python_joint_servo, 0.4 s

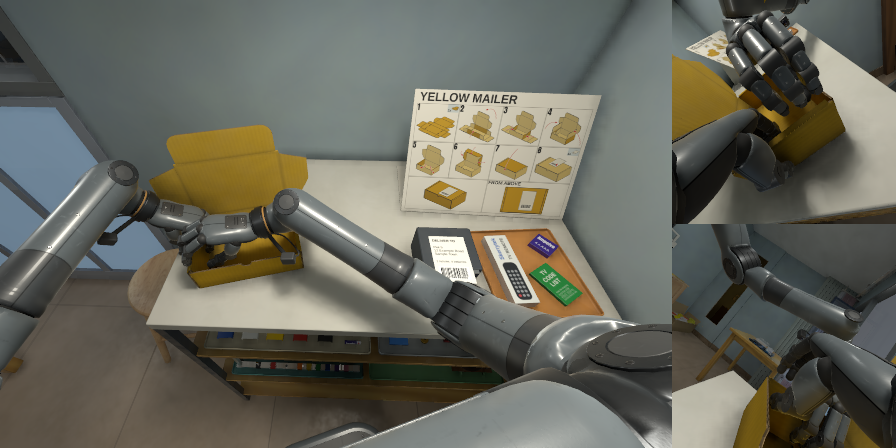R joints 29 16 -34 92 91 -50 -59, 519 145 84, 4 66 -75, 5 75 66, 30, tips 17 24 123, 26 70 125, 6 70 125, -15 70 121. L joints 43 40 -35 76 90 -80 -67, 602 166 27, 0 -1 -100, 7 100 -1, 12, tips 16 -36 121, 25 -64 123, 6 -65 123, -14 -65 120. Torso joints 692. Base. Head -17 50. Camera 123 -22 592, 61 -19 -77, -29 -96 0
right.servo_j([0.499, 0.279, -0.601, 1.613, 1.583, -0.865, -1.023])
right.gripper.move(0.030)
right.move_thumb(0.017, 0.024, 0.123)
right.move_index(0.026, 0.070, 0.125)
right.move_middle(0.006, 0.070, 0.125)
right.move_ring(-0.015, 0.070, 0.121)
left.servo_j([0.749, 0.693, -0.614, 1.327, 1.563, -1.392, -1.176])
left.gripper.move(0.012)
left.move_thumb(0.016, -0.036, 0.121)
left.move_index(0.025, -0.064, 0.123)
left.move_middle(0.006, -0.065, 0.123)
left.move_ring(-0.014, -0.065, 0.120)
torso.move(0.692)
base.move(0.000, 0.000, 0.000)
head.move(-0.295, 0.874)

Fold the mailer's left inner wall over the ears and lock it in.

right.servo_j([0.500, 0.278, -0.600, 1.607, 1.586, -0.867, -1.027])
right.move_index(0.026, 0.071, 0.124)
left.servo_j([0.750, 0.688, -0.618, 1.321, 1.561, -1.390, -1.180])
left.gripper.move(0.000)
left.move_thumb(0.020, -0.059, 0.112)
left.move_index(0.024, -0.050, 0.119)
left.move_middle(0.006, -0.059, 0.122)
left.move_ring(-0.014, -0.061, 0.119)
head.move(-0.294, 0.873)
